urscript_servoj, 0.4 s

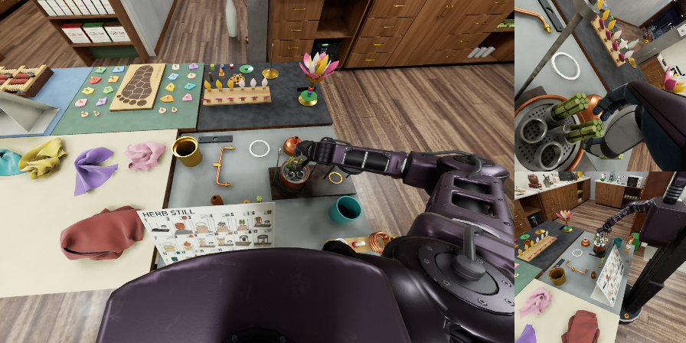R joints 56 58 -91 109 23 -50 59, 477 -211 192, 4 -14 -99, 96 26 0, 33, tips 12 17 105, 20 62 106, 5 62 105, -8 34 55, -18 33 49. Torso joints 833. Base. Camera 116 -8 776, 47 -3 -88, -7 -100 0
servoj([0.9789, 1.0061, -1.5878, 1.8965, 0.4005, -0.8799, 1.0319])
rq_move(150)
set_thumb([0.012, 0.017, 0.105])
set_index([0.020, 0.062, 0.106])
set_middle([0.005, 0.062, 0.105])
set_ring([-0.008, 0.034, 0.055])
set_little([-0.018, 0.033, 0.049])
set_torso([0.833])
set_base([0.000, 0.000, 0.0000])

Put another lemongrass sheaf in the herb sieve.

servoj([1.0435, 1.1180, -1.6236, 2.1030, 0.4743, -0.8408, 0.8412])
rq_move(133)
set_thumb([0.012, 0.013, 0.105])
set_index([0.020, 0.065, 0.106])
set_middle([0.006, 0.065, 0.105])
set_base([0.000, 0.000, -0.0005])
